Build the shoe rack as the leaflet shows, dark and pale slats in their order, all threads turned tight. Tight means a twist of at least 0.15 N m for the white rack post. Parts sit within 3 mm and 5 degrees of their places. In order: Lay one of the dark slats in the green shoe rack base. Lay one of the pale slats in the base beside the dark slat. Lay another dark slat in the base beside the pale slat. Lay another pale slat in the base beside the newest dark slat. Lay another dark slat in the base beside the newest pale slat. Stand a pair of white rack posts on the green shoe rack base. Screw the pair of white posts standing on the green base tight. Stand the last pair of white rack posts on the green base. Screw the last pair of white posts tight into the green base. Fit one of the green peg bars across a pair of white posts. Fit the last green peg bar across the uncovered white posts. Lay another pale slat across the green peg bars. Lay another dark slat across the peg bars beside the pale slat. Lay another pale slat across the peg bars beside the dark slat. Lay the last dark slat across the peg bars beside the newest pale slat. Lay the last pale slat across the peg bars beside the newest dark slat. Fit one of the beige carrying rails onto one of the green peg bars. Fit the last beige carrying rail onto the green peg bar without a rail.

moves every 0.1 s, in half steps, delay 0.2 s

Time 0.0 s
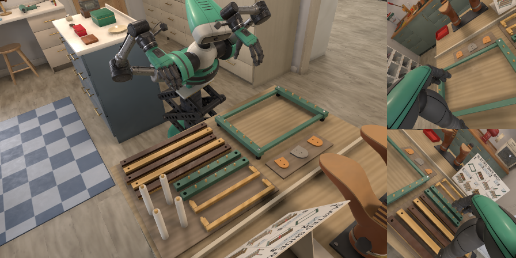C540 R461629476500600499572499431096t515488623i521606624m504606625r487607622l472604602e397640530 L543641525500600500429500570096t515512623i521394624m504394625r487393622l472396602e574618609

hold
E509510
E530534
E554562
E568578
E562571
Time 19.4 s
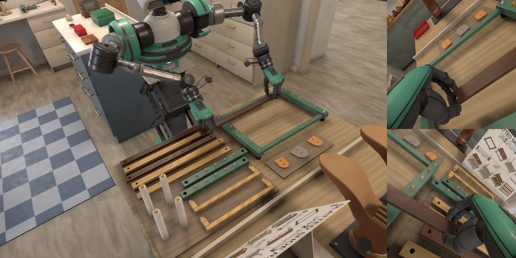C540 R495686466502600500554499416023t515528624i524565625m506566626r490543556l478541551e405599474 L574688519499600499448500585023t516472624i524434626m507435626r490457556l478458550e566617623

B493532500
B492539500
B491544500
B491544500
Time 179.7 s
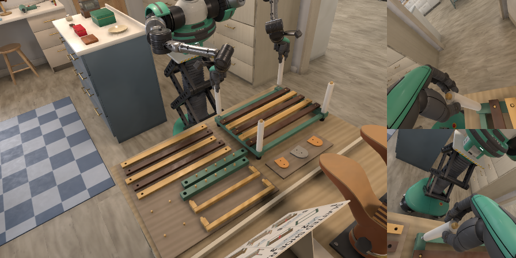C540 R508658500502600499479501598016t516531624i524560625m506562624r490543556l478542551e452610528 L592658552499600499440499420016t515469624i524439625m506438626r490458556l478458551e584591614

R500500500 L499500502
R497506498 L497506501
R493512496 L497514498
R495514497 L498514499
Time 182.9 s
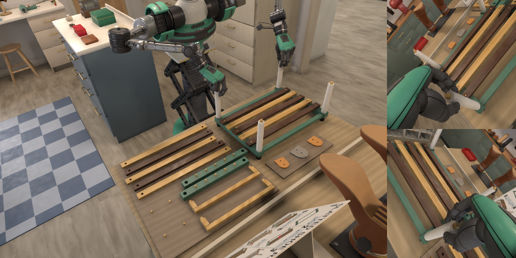C540 R509663499501600501583500445015t513531624i524559625m506563624r490543556l478542551e406606533 L592663552501600501486500599016t514468624i524438625m506437625r490457556l478458551e602599659

R501504503499586502500 L498504503502584501500
R501504503499592502500 L499506504502592504500
R500504500501596503500e583490481 L498504503501598503500
R500504500501598503500t504515496i498491497m500491497e594484486 L499504502501600503500
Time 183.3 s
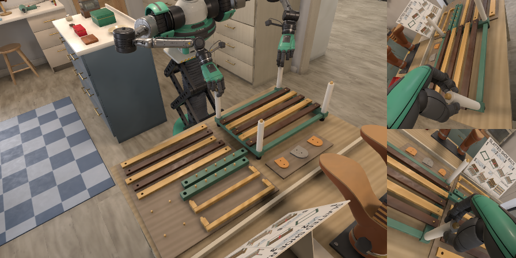C540 R509663499502600500538499407015t513531624i524559625m506564624r490543556l478542551e413606530 L592663552502600500544499590016t514469624i524439625m506438625r490457556l478458551e603607656

R500502500499600502500 L499504502501600503500
R500502500499600502500e593498498 L499504502502598501500e476508402
R499504502501598503500e593486505 L499504502502598501500
R499504502501598503500e591464515 L499502502502600501500e458496397
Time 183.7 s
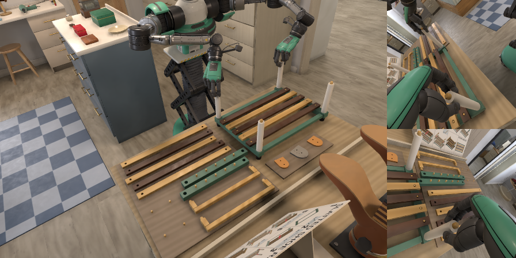C540 R509663499502600499467499406015t514531624i524560625m506563624r490543556l478542551e432604527 L592663552501600499592500538016t514469624i524439625m506438625r490457556l478458551e601611640

R497502501501600503500e587452525 L499502502502600501500
R497502501500600500500e581472523 L500502500503598499500
R499502502500574500500 L497500501503572499500
R499500502502532501500e524500507 L497500501503534499500t503483495i498509497
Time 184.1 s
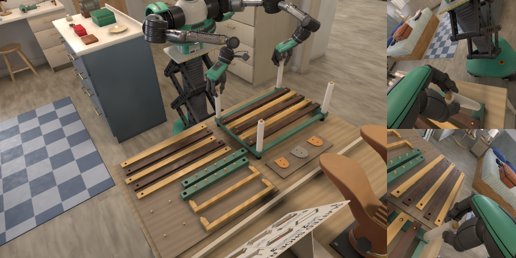C540 R509663498500600499413500451015t515531624i524560625m506563624r490543556l478542551e451597529 L592663552500600498594500467016t514469624i524439625m506438625r490457556l478458551e593610620

R501500503502508501500
hold
Rt502515496 Lm500507497
R499504502500472500500t501507498i499496499m500496499 L499504502502474501500t501492498i499504499m500503499
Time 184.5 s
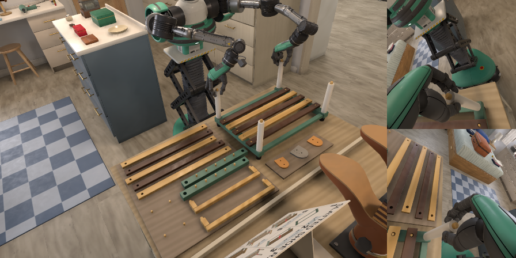C540 R509663498500600499401500483015t516531624i524560625m506563624r490543556l478542551e458596531 L592663552500600499578500438016t515470625i523439625m506439625r490457556l478458551e587610613

R494510501503432499500t499500500i500501500m500501500 L499510502503434499500t500500499i500499500m500499500
R494512501503406499500t499499500 L499512502501406498500t500501500e547504573
R497508501502398501500t499499500i500502500m500502500 L498508499500398500500t501501500i500498500m500498500e549494596
R499502502500396500500t499500499i500502500m500503500 L498500499500396500500t501501500i500498500m500498500e545492602
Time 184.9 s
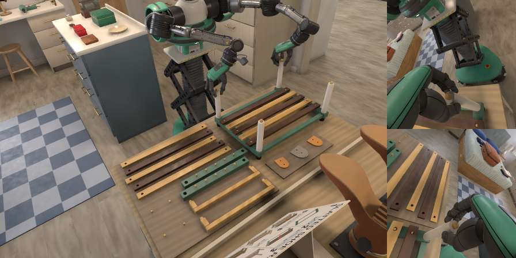C540 R509664498500600500408500461017t517529624i524560625m505563624r490543556l478542551e454594530 L592664552500600500590500457018t514471625i523439625m506438625r490457556l478458551e590611617

R496500502501396498500t499498499i500503500m500504500 L497500501500396500500t500503500i500497500m500497500
R499498502501396498500t499495500i500508500m500506501r500499502l500499501e410490502 L497498501497396501500t500505500i500494500m500494500r500501502l500501501
R500498500500396500500t499495500m500504501r500498506l501498505 L498498499497396501500i500494500r500502506l501502505
R501500503500398500500t499497500r500499504l501499504e403526505 L500498500497398501500t500502500r500501505l500502504e510478586
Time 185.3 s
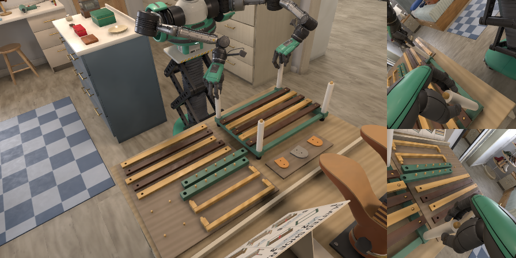C540 R508665498500600501460501408023t516527624i524563625m506566624r490543556l478542551e437591530 L592665552501600502595499531023t515473625i523436625m506435625r490457556l478458551e600610636

R501500503499402497500t499500500m501501500r500499507l501498504 L500498500498402499500r500501503l501501506
R500498500499408497500t500501500l501499504 L498498499498408499500r500502504
R500498500499414497500r500499504l500499504 L498498499497416501500l501501504
R502500501499418497500r500500502l500500502 L500500500497420501500l500500502
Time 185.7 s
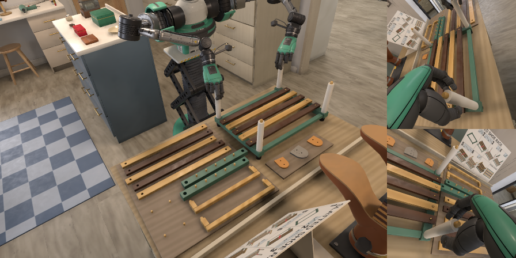C540 R509665499499600501532501405032t515523624i524570625m506570625r490541561l478540555e418594531 L592665552500600501548498588032t515477625i523430625m506430625r490459561l478460556e603606654

R502498501499422497500l500500501 L500500500500422500500r500500502l500500501
R500498500499424497500e483514503 L501500498501424498500r500499501e501506491
R500498500501422498500e492526497 L501500498501424498500r500499501
R501498498501420498500e503550492 L501500498500420500500
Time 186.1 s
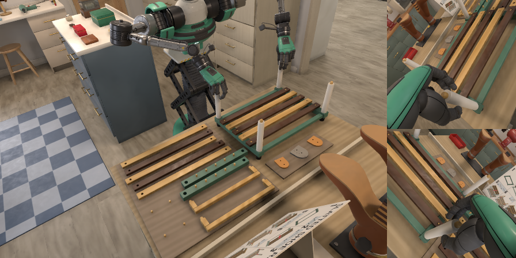C540 R509665499499600500581501441032t515523624i524570625m507571625r490540566l478539559e408599533 L592665552499600500490500599032t515477625i523430625m506430625r490461565l478461560e603602659

R500500500501420498500e513560487 L503500499501418498500
R498498499499414497500 L501498498501412498500
R497500501498404499500 L500500500501404498500
R500502500500398500500 L501502503501398498500
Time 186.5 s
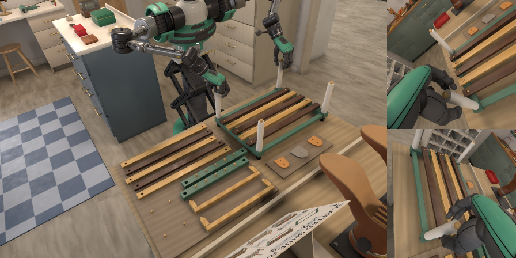C540 R509665499499600500600501495032t515523624i524570625m507571625r490540566l478539559e409608532 L592665552499600500437499577032t515477625i523430625m506430625r490460566l479461560e603602652

R503500499501398498500 L502502501501396498500e473494405
R502500501501398498500 L502502501503396499500e466490407
R499500502500396500500 L500500500503398499500
R499500502499396502500e615492500 L496500502503398499500e455496419
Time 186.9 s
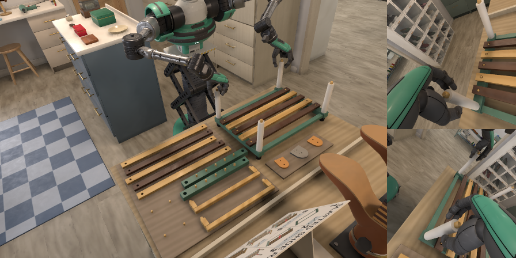C540 R509666499500600500578500563032t515523624i524570625m507571625r490540566l478539559e424613527 L592666552500600499401500515032t515477625i523430625m506430625r490460566l479461560e598601635

R500500500497398501500 L498502503503398499500e451482422
R499496497497424501500 L500496500501424498500e461480447
R498496499498466503500 L500496500500464500500
R497496501498492503500
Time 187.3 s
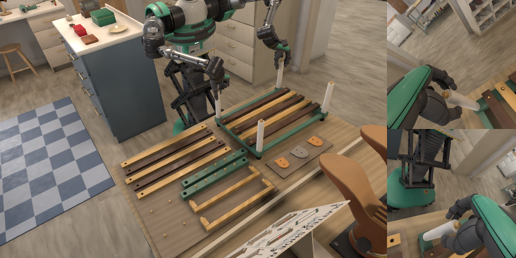C540 R509666499501600501512499599032t515523624i524570625m507571625r490540566l478539559e446613526 L592666552500600500418500442032t515477625i523430625m506430625r490460566l479461560e589599618

hold
Ri500499500 Lt500499500
R500496500t500504500i500495500m500495500 L500496500t500494500i500504500m501505500
R497490501i500495500 L499490502
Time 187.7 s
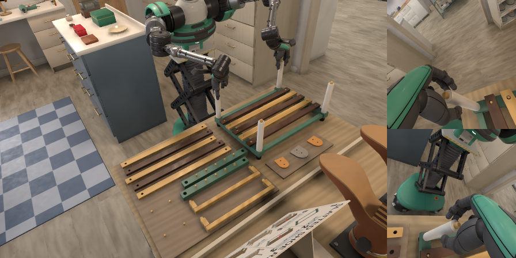C540 R508666499500600501497499600032t515523624i524570625m507571625r490540566l478539559e451612527 L592666552500600500428500430032t515477625i523430625m506430625r490460566l479461560e587598615

R497490501t500504500i500494500m500495500 L499490502t500495500i500505500m500505500
R497494501t500504500i500495500m500495500 L499494502500502500500t500500499i500505500m500505500
Rt500504499i499498499m500498499 Lt500499499i500502500m500501500
R500500500500502500500t501516495i499494497m499494497r500500498l501501498 L502500501t501490498i500502499m500503499r500500499l500500499
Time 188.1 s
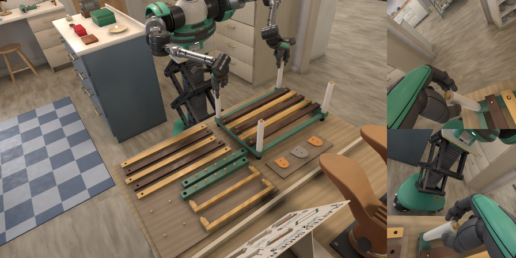C540 R508664499500600500497500600024t515526624i524565626m507566625r490540566l478539559e451612527 L592665552500600500428500430023t515473625i523434625m507435625r490460566l479461560e587597615

R502500501500526500500t502519494i499493497m499493496r500500497 L502500501500524500500t502480495i499506498m499507497r500500497l500500497
R501500503499564502500t502519494l501501497 L502500501500564500500t503471489i498512496m499512494l501500497
R501498503497588501500t502522492i498491497m500491496r500500497e407496491 L502500501500590500500t503472489i498512496r500500497e525476556
R501498503498596499500t503524491i498490497m500489496r500500497l500500498 L502500501500596500500t502473490m500511495r500500497l501499498
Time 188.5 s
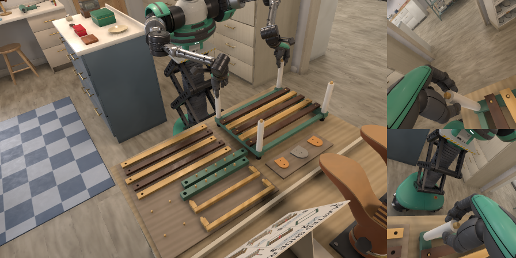C540 R508664499500600500505500600016t515530623i524561624m506563624r490540564l479539558e449612527 L592665552500600500423500436017t515470624i523437625m506438625r490460564l478461558e588596617

R502500501501598498500t503526489i498488496m500488495l500500498 L503500502500598500500t502476491l501499498
R503500499501600498500r500500497l500500498e398490511 L502500501501600503500t502477492i499510497m500509496r500500497l500500498e532492582
R503500499498600499500t503526490i498487496m499486495l500501498 L503500499501600503500t501480493i499509497m500508497l500500498
R503500499498598499500t503524491i498488496m499487495r500501497l500501498 L501502498499598502500t501482494i499508498m500507497r500499497l500500498
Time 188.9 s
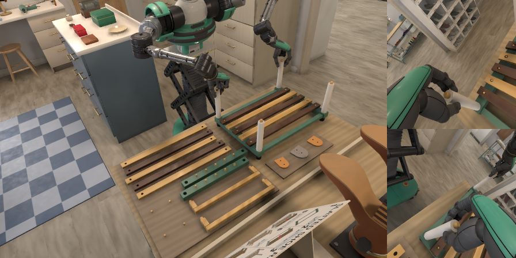C540 R508664499499600500567501574015t515531623i523560624m506563624r490540561l479540555e428612527 L592665552500600500400500499016t515469624i523437625m506439624r490460561l479460555e594593630

R503500499500594500500t502523492l500501498 L498502499499596502500t501483495i499507498l500499498e520516581
R502500497500590500500t502521493i498491497m500490496r500501498l500501498e454476518 L499502497499590502500t500485495m500506498l500499498
R502502497500586500500t502517495i498493498m501492497r500501499 L499502497499586502500t500486496i499506498r500499499
R501502496500584500500t501516495i498494498m501493497 L498502499499584502500m500506498l500499499
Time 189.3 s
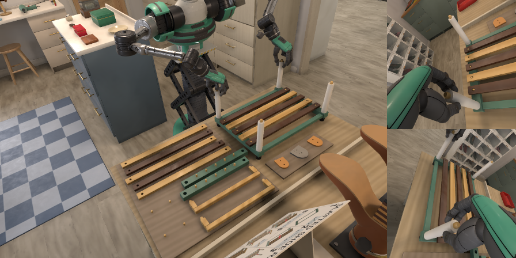C540 R508664499499600500599501511015t515531623i524560624m505562624r490541558l478541552e411608531 L592664552500600501425499566016t515469624i524437625m506438624r490459558l479460553e600594647

R501502496500582500500t501514496i499494498m500494498r500501499 L497502498499582502500r499499499e504514534
R498502496500580500500i499495498r500501499e506494499 L497502498499580502500
R498502496500580500500r500501499 L497502498499580502500e507530507
R499502494499582502500i499494498e517498492 L497502498500582500500t503485496r500499499e508548496
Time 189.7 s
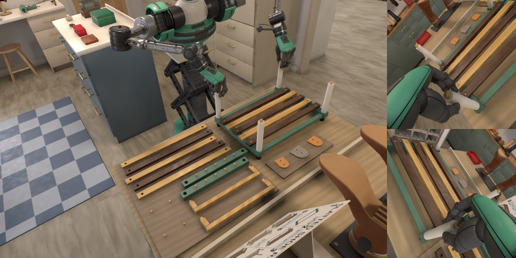C540 R509664499500600500587500451016t515530624i523560625m506562624r490542556l478542551e407604533 L592664552500600501478499598016t514469624i524438625m506438625r490458557l478458551e602598657

R497502493499586502500t501516495i499493498m500492497 L497502498500584500500e507560478
R496502495499590502500t501517495i498492498e567486482 L496502499499590502500
R496502495499594502500 L497502501499594502500t501485495i499505499m500505498
R496502495499598502500t501516495e587486486 L496502499502598501500
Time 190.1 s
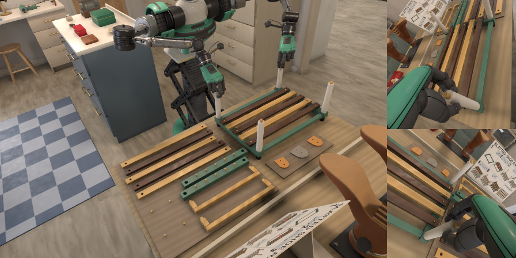C540 R509664499500600500543500410016t515530624i524560624m506562625r490543556l478542551e413603531 L592664552500600501537499593016t515470624i524438624m506439625r490458556l478458551e603607656

R495502497502598501500e592482492 L496502499502600501500t501486496
R494502498502598501500t500515496i499494498m500494498 L496500499502600501500i499506498
R494502498499598502500t500514496e582504500 L496500502500600500500t501485496
R494502498501598503500i499495498m500495498e583502505 L496500502501600498500e461498399
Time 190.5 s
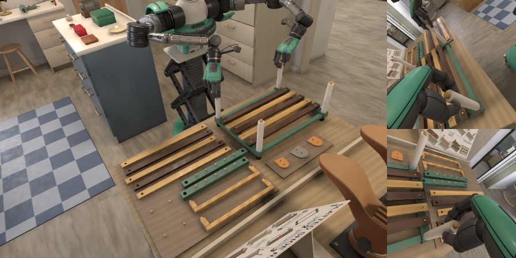C540 R509664498501600500474500403016t515530624i523560625m506562624r490543556l478542551e430600528 L592665552500600500589500546016t515469624i524437625m506438625r490457556l478458551e602612642

R494502501502598501500t500514496e582482514 L498500503503598499500
R494502501500588500500e568478517 L498498503503586499500
R496500502500550500500 L498498503504550498500
R496500502502516501500 L498498503502518497500
